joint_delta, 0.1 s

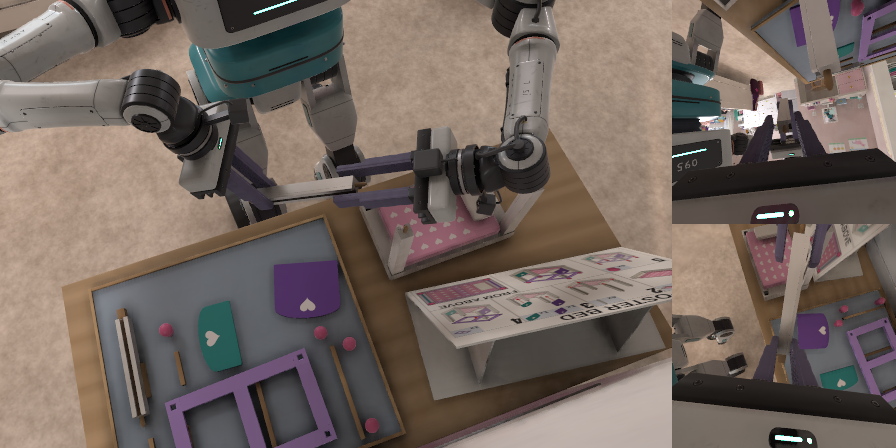R joints 116 59 -96 122 -72 72 3, 416 -148 185, 21 37 -91, 87 -50 0, 21. L joints 94 21 -90 57 -23 85 -84, 480 -35 236, -46 -79 -42, 86 -50 0, 39. Torso joints 297. Base. Camera 823 -191 963, -37 15 -92, 41 91 -1

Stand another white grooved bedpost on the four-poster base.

R500500500500500499500479 L495500500520496479504500 B500500500
